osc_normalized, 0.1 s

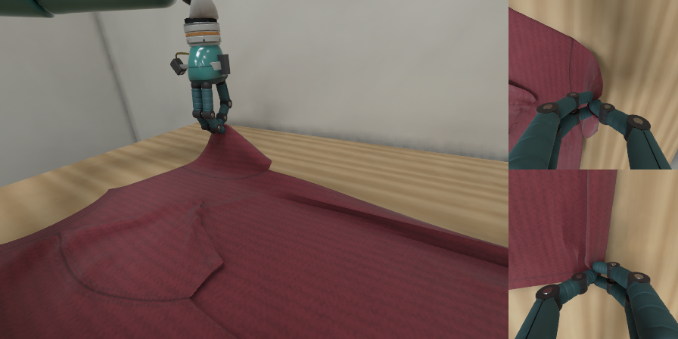R 441 -230 37, 13 0 -99, 99 0 13, 0, tips 0 -4 141, 12 7 144, -12 7 145. L 510 282 108, 10 -1 -99, 99 1 10, 0, tips 0 3 141, 12 -8 145, -12 -7 144. Base. Head 26 29. Camera 187 40 215, 79 38 -48, 43 -90 0

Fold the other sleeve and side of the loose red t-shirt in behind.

[-0.018, 0.001, 0.010, 0.002, -0.032, 0.000, 1.00, 0.000, 0.000, 0.000, 0.000, -0.006, -0.002, 0.000, 0.000, 0.000, -0.058, 0.002, 0.039, -0.004, -0.038, 0.000, 1.00, 0.000, 0.000, 0.000, 0.000, 0.000, 0.000, 0.000, 0.000, 0.000, 0.000, 0.000, 0.000, 0.000, 0.000]
